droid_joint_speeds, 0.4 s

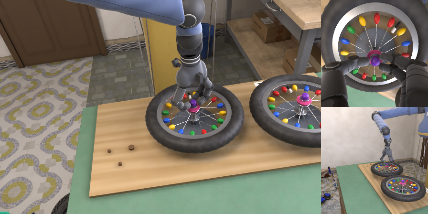R joints 79 32 -107 108 -71 -16 51, 646 -113 119, 1 0 -100, -40 92 0, 23, tips 0 -24 158, 15 22 160, -15 22 160. Torso joints 878. Camera 1359 -313 789, -74 9 -67, 22 97 -11

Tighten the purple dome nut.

[0.14, -0.05, -0.21, 0.01, 0.16, 0.08, -1.80, 0.85, 0.000, 0.000, 0.000, 0.000, 0.000, 0.000, 0.000, 0.000, 0.000, 0.001]
